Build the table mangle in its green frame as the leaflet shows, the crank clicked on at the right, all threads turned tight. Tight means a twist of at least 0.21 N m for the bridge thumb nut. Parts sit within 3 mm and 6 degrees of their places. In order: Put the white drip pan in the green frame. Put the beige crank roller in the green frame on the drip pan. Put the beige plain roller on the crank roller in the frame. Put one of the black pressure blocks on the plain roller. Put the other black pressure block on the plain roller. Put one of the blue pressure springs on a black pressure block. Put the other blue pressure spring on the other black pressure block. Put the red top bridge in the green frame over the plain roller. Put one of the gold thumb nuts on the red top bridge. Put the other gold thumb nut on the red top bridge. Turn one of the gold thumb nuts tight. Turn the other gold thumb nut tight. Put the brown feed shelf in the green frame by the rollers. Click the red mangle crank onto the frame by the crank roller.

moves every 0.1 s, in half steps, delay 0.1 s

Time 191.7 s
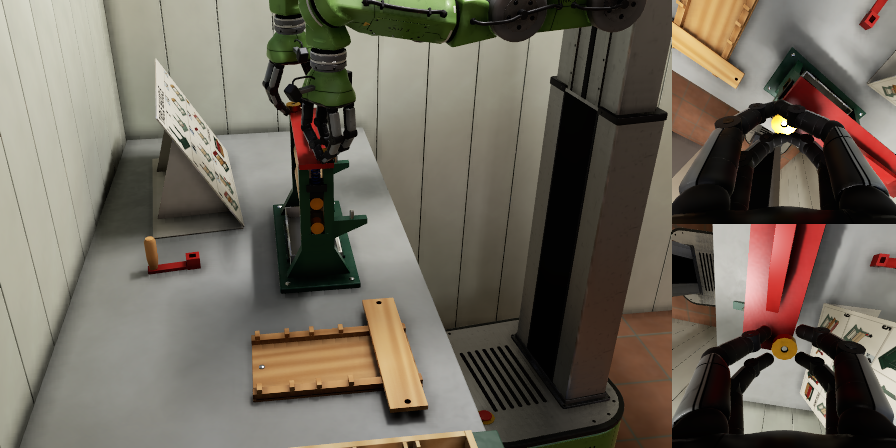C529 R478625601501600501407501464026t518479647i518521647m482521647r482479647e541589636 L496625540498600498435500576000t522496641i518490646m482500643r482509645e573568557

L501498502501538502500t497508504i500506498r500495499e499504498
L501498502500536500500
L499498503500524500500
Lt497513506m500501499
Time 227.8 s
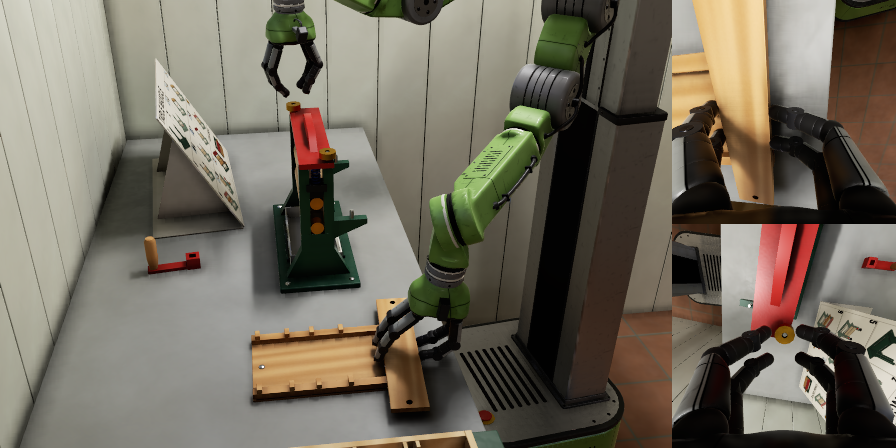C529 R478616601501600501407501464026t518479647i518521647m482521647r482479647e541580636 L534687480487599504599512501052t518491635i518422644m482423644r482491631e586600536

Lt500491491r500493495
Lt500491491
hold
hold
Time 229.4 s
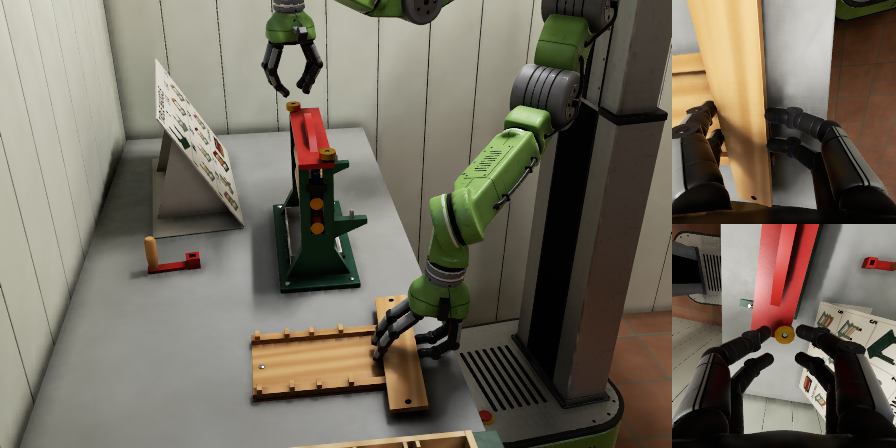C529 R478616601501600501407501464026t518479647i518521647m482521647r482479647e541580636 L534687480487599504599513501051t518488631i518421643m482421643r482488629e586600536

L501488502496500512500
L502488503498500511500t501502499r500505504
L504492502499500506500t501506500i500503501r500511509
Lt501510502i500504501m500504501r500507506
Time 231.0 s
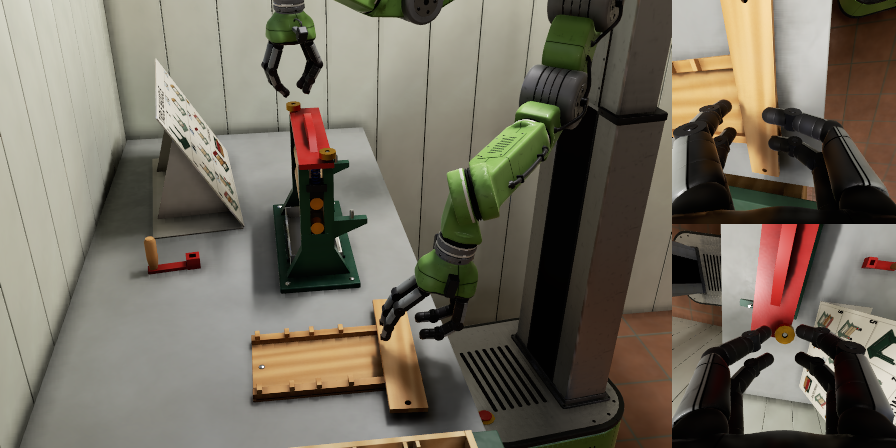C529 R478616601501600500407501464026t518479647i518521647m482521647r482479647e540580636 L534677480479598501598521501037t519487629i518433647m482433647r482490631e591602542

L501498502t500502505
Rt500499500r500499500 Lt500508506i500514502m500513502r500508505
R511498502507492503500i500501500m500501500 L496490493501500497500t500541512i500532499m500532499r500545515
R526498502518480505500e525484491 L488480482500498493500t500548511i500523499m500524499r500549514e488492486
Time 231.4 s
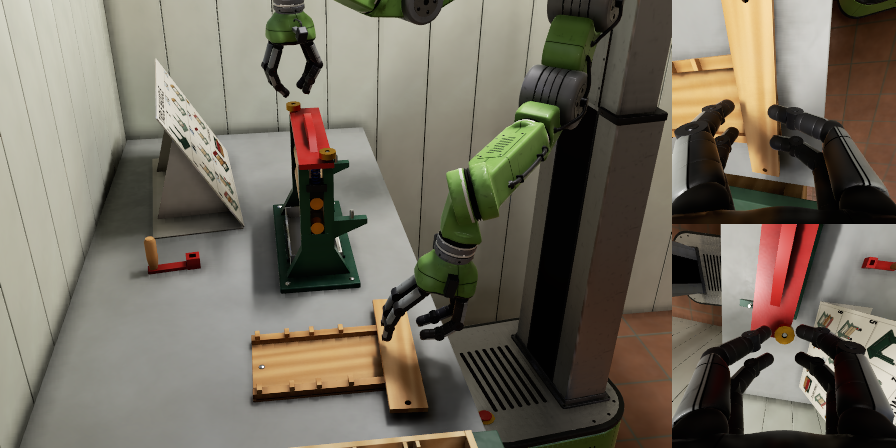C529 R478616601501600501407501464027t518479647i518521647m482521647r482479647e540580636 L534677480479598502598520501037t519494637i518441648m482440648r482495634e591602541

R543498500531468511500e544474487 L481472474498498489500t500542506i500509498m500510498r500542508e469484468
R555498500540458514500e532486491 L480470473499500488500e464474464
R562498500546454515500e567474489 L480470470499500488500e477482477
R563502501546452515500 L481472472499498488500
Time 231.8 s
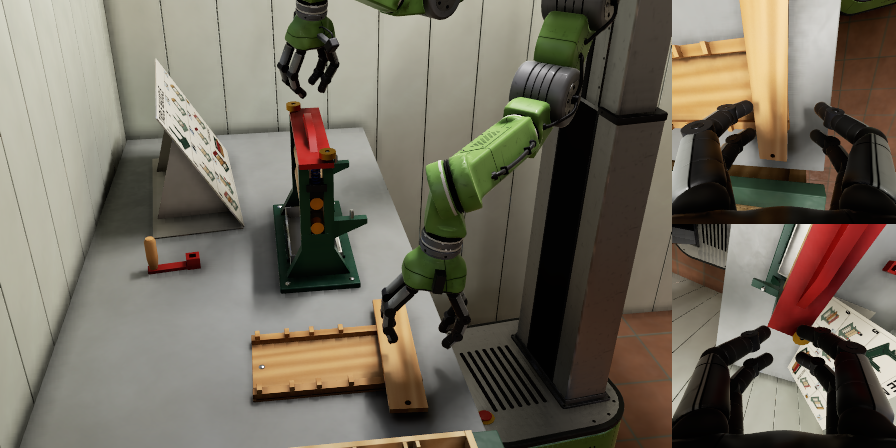C529 R486615602490597523419505442028t518478647i518522647m482522647r482478647e549577634 L530672474487599501599513501069t519542646i518457647m482457647r482542647e586598536

R564500503546450515500 L478468471498498487500
R562500502546450515500 L477466469498498487500
R562502502548452514500 L480470473499498488500
R563502504548452514500 L481472474499498491500
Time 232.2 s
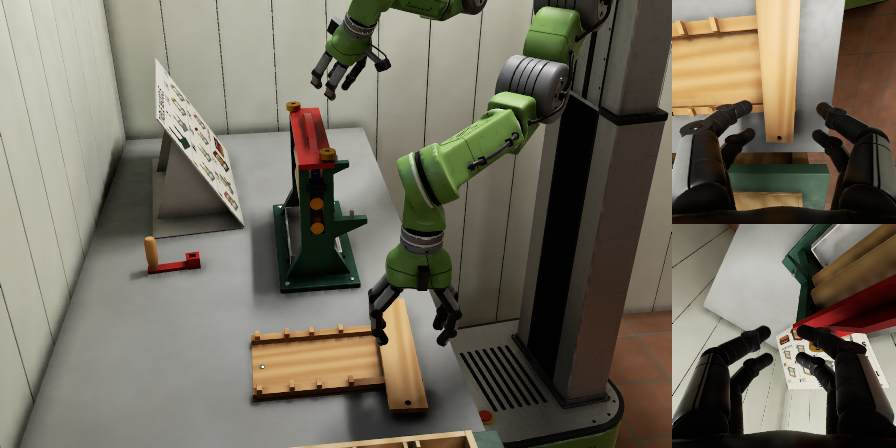C529 R501615602462580547446523419028t518478647i518522647m482522647r482478647e568576636 L525665466497600500600503503071t519543646i518456646m482457647r482544646e576592526

R564502503548452514500 L487480484498500494500
R564502506547452517500 L497490495
R564502506547452517500
R564504506546452515500
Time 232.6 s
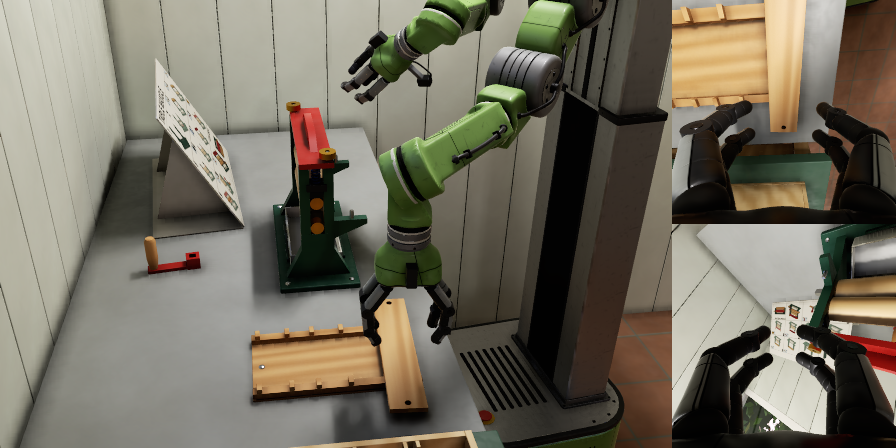C529 R511615603438559553470544415028t518478647i518522647m482522647r482478647e576578641 L524663464500600500600500503071t519543646i518456646m482457647r482544646e573589523

R557510499546454515500
R546516489546454515500e519506526
R537524476548452514500e513510516
R531530467548452514500e509518511
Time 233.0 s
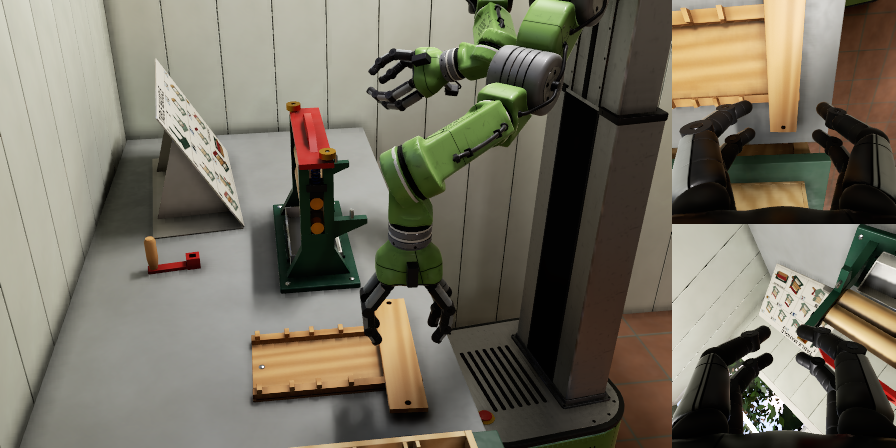C529 R523617600414531540494572431028t518478647i518522647m482522647r482478647e583581650 L524663464500600500600500503071t519543646i518456646m482457647r482544646e573588523

R528532462546452515500e508520509
R525530462544450516500 Le497490495
R526530463546450515500
R526530463546450515500
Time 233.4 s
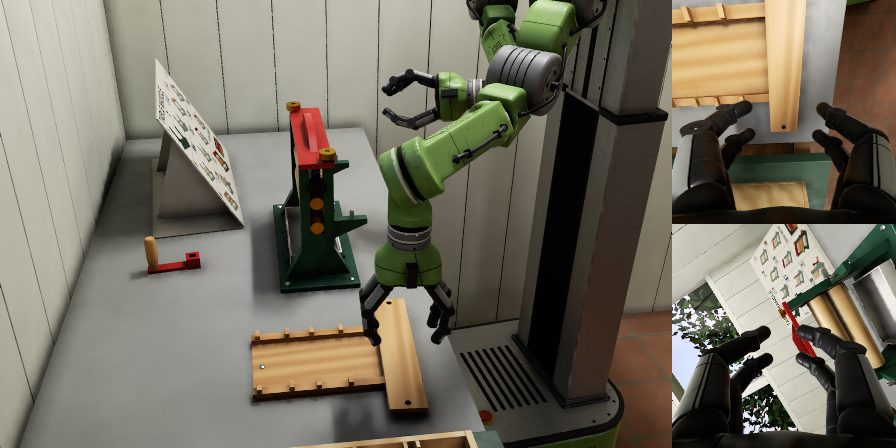C529 R527622591402512517504589455028t518478647i518522647m482522647r482478647e585584651 L524663464500600500600500503071t519543646i518456646m482457647r482544646e573588523

R525530465543450515500
R523530466543452515500
R519524471539458512500
R515518476530466509500
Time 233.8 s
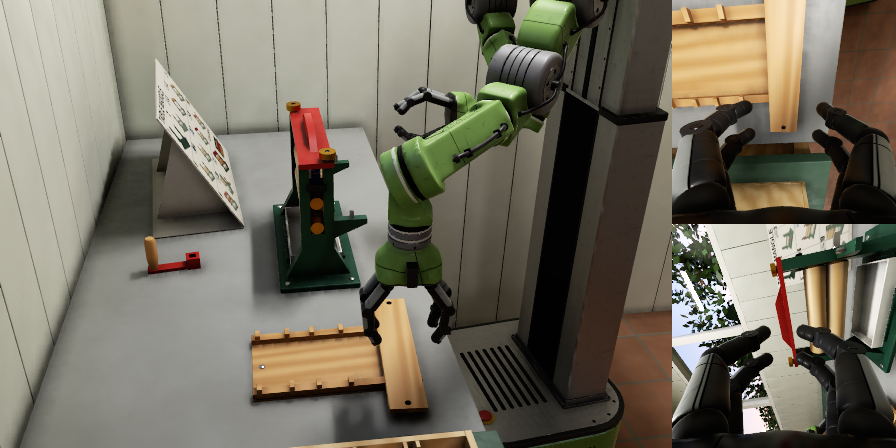C529 R532628582401501484503599489028t518478647i518522647m482522647r482478647e585587656 L524663464500600500600500503071t519543646i518456646m482457647r482544646e573588523

R510510486518480505500
R505504497
hold
R499500503500498500500
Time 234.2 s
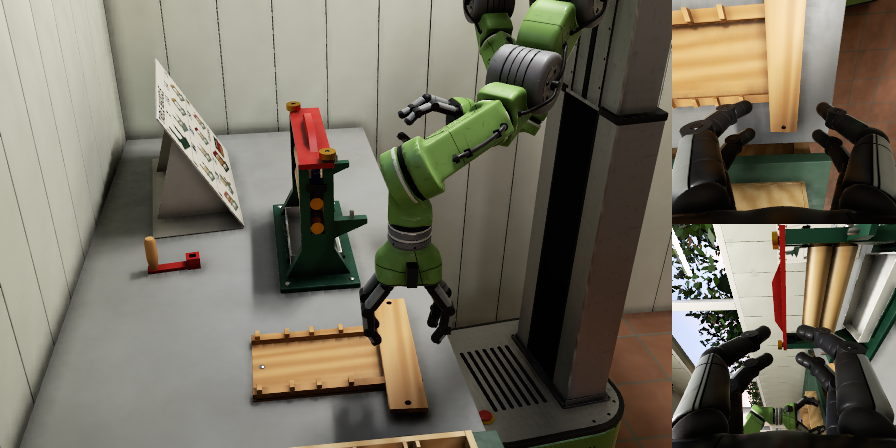C529 R534630579404500472500600500028t518478647i518522647m482522647r482478647e584587659 L524663464500600500600500503071t519543646i518456646m482457647r482544646e573588523

R499498503
hold
R502498503
hold
R501502502 L501500502
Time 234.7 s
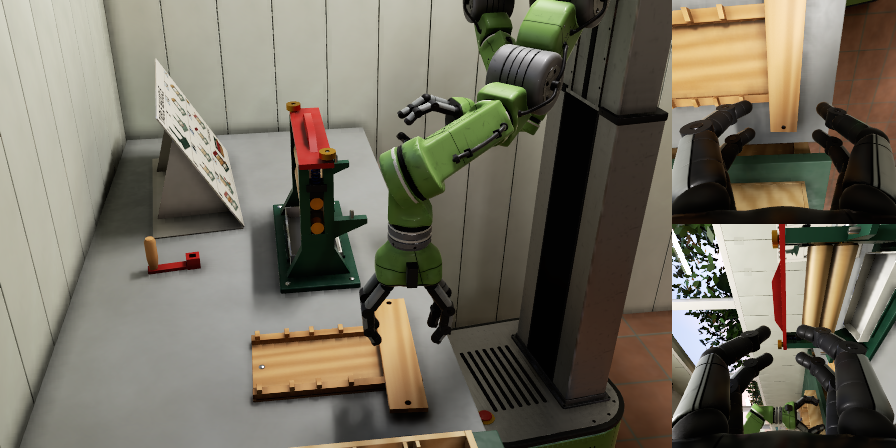C529 R534630579404500471500600500028t518478647i518522647m482522647r482478647e584587660 L524663464500600500600500503071t519543646i518456646m482457647r482544646e573588523

R501512502e501510497 L501510502e495506496
R502528503e501522494 L501526502e495516496
R502536503e501530494 L502536503e496524498
R501532502e501528497 L502532503e496526498
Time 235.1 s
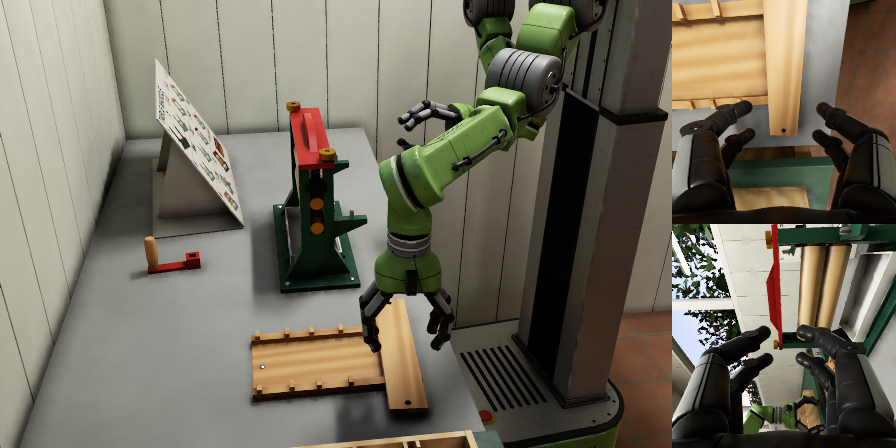C529 R534635579404500471500600500028t518478647i518522647m482522647r482478647e584589659 L524667464500600500600500503071t519543646i518456646m482457647r482544646e573589523

R501524502e499524498 L501524502500500500500e499526498
R501524502e500526500 L501524502e497528499
R502528503e500530500 L502526503e497530499
R502528503e500530500 L502526503e497528499
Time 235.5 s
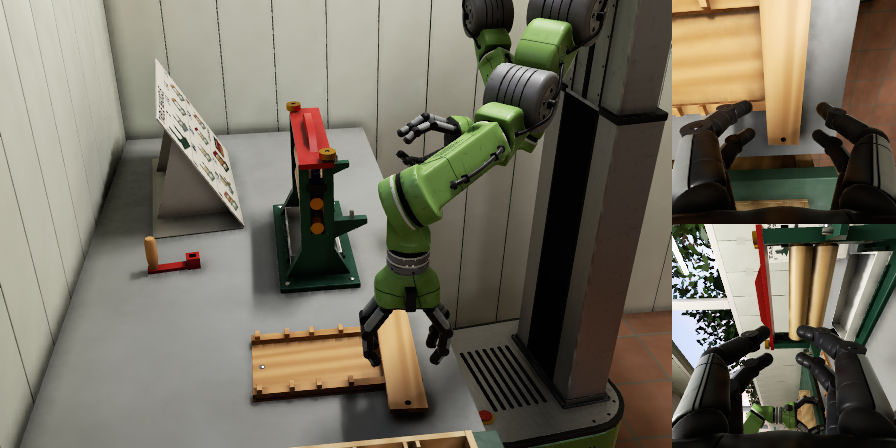C529 R534641579404500471500600500028t518478647i518522647m482522647r482478647e584595659 L524674464500600500600500503071t519543646i518456646m482457647r482544646e572595522

R501526502e500528500 L501522502e497526499
R501520502e499526503 L501520502e497526499
R501510502e499520506 Le498524501
Re499508503 Le498514501
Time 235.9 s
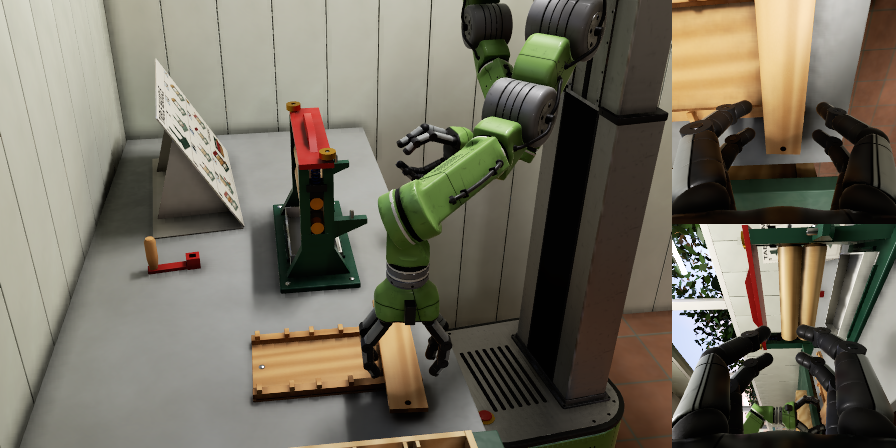C529 R534646579404500471500600500028t518478647i518522647m482522647r482478647e584601659 L524679464500600500600500503071t519543646i518456646m482457647r482544646e572601523

hold
hold
hold
L501514502500498500500
L501528502
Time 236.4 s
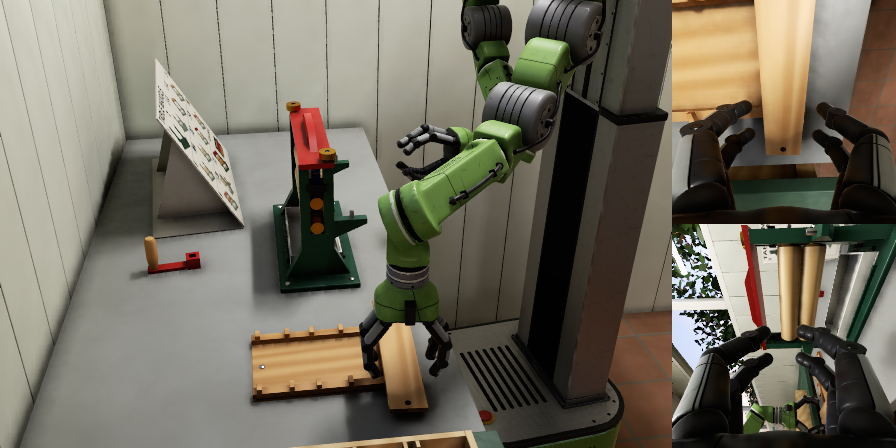C529 R534646579404500471500600500028t518478647i518522647m482522647r482478647e584602660 L524679464500600500600500503071t519543646i518456646m482457647r482544646e572603522

L501530502
L501522502
hold
hold
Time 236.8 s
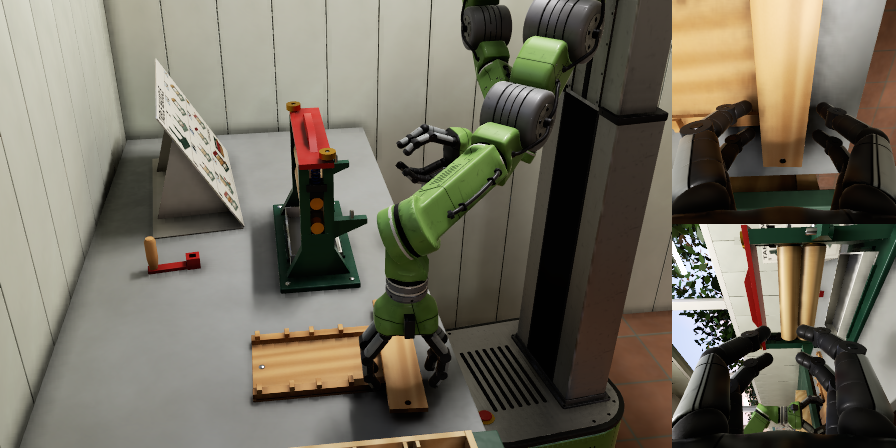C529 R534646579404500471500600500028t518478647i518522647m482522647r482478647e584602660 L524685464500600500600500504071t519543646i518456646m482457647r482544646e572602521

L502498503
hold
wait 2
Lt500494500i500506500m500505500r500494500
Lt500488500i500511500m500511500r500489500
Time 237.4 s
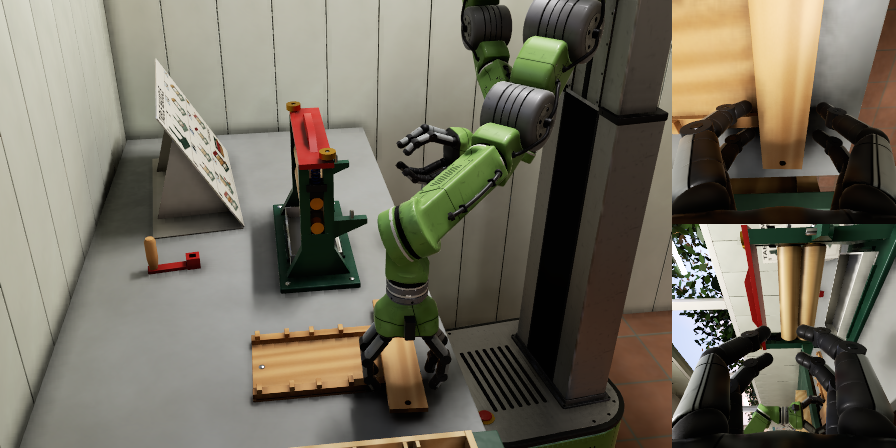C529 R534646579404500471500600500028t518478647i518522647m482522647r482478647e584602660 L524685464500600500600500504071t519543646i518456646m482457647r482544646e572602522

L501498502t500488500i500512500m500512500r500488500
Lt500499500i500502500m500502500r500498500
Lt500491498i500514497m500514497r500487497
Lt500478494i500531490m500531490r500470491
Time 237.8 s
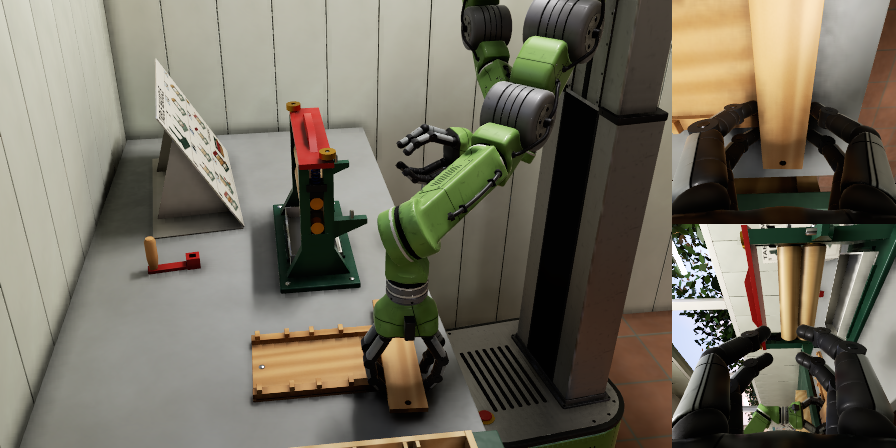C529 R534646579404500471500600500028t518478647i518522647m482522647r482478647e584602660 L524685464500600500600500504053t519534646i518465646m482466647r482534646e572602521

Lt500467488i500545481m500545481r500455481
Lm500543482
Lr500457482
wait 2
L501486502
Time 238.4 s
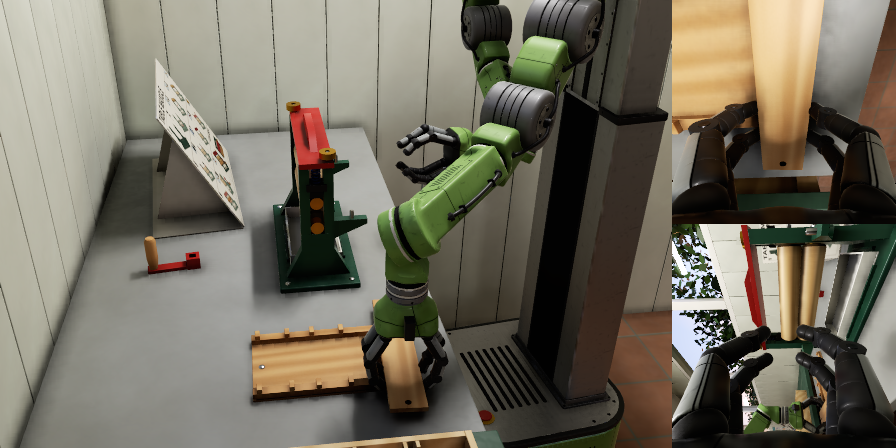C529 R534646579404500471500600500028t518478647i518522647m482522647r482478647e584602660 L524685464500600500600500504049t519532646i518467646m482467646r482532646e572602521

L501476502
L501470502
L501472502
L502482503
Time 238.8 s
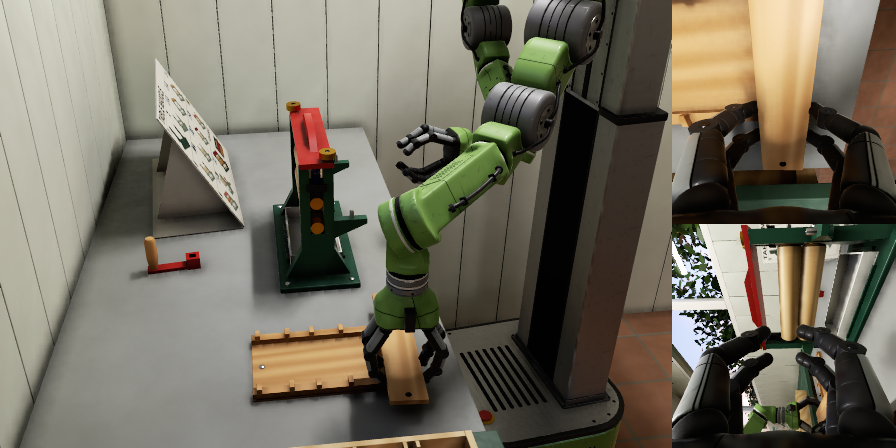C529 R534646579404500471500600500028t518478647i518522647m482522647r482478647e584602660 L524681464500600500600500504049t519532646i518467646m482467646r482532646e572603522

hold
hold
hold
L499476503
L502450506501500497500
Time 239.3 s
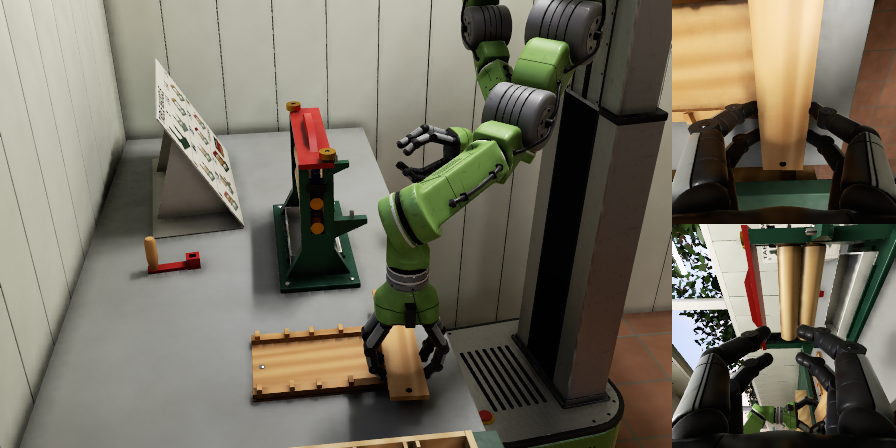C529 R534646579404500471500600500028t518478647i518522647m482522647r482478647e584602660 L524680464500600500600500504049t519532646i518467646m482467646r482532646e573603523

L504424514502498496500
L505408526501498494500
L505402540502496492500
L502406554504494488500
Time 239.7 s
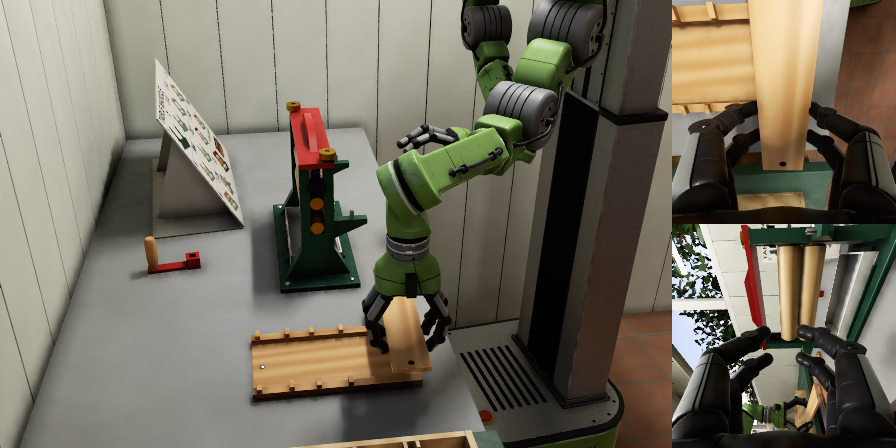C529 R534646579404500471500600500028t518478647i518522647m482522647r482478647e584602660 L524665467502600500600498505049t519532646i518467646m482467646r482532646e574603525

L499416570503494486500
L496430584503494486500
L496448596504494488500
L495466604503496491500
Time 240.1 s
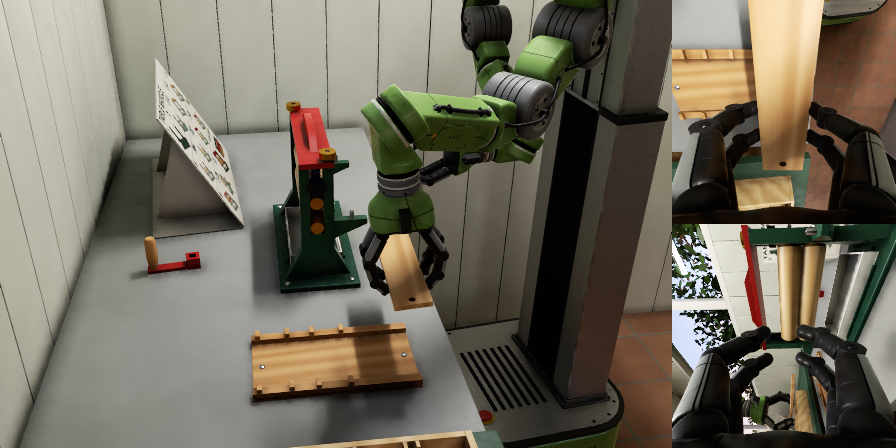C529 R534646579404500471500600500028t518478647i518522647m482522647r482478647e584602660 L524647483511599501599489509049t519532646i518467646m482467646r482532646e573600534

L495482609503498493500
L496492610
L495498611502500496500
L496498613502500496500
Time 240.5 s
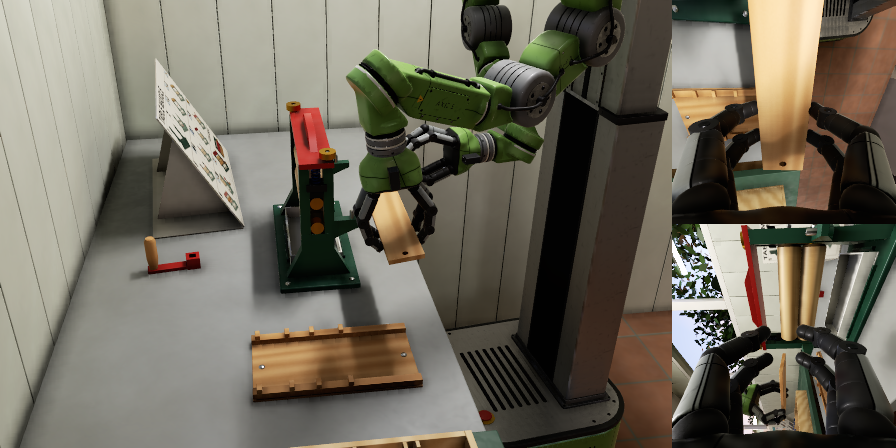C529 R534646579404500471500600500028t518478647i518522647m482522647r482478647e584602660 L523643502514599502598486511049t519532646i518467646m482467646r482532646e576600543

L495498611
L495500611
L495500611502500503500
L496502610501500509500
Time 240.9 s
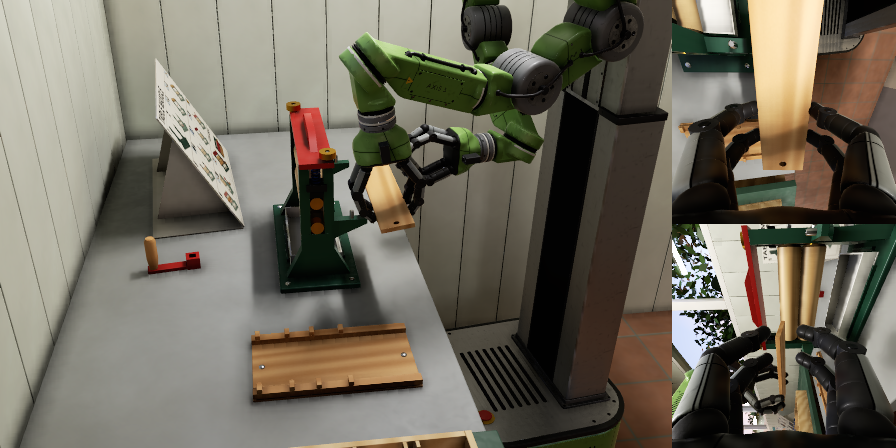C529 R534646579404500471500600500028t518478647i518522647m482522647r482478647e584602660 L521643529515599502598485511049t519532646i518467646m482467646r482532646e583599555

L496502606502500513500
L497502600499500517500
L496502582499500517500
L498502559502500513500
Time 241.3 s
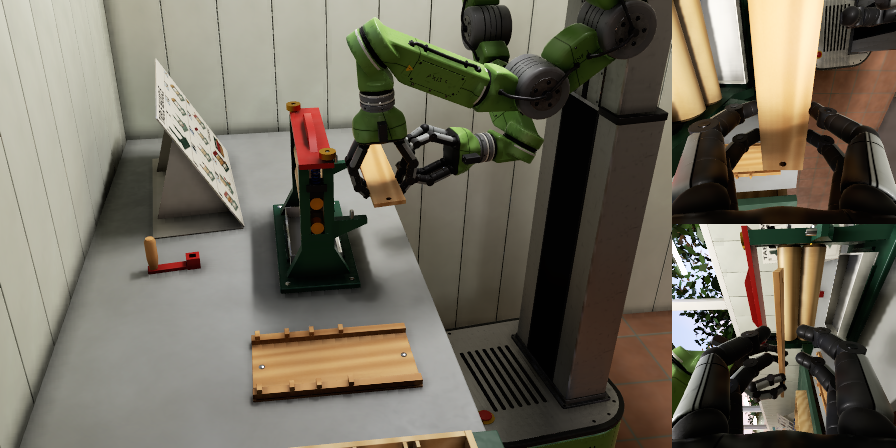C529 R534646579404500471500600500028t518478647i518522647m482522647r482478647e584602660 L520644548506600501599494511049t519532646i518467646m482467646r482532646e588605560

L499500532503500508500
hold
hold
hold
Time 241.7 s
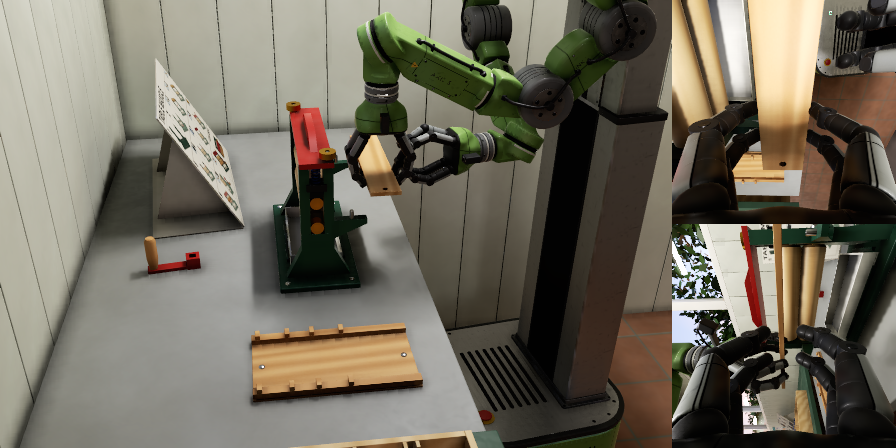C529 R534646579404500471500600500028t518478647i518522647m482522647r482478647e584602660 L519644556499600500599500511049t519532646i518467646m482467646r482532646e591609562

hold
R486496500
R470494498498500501500
R462494494
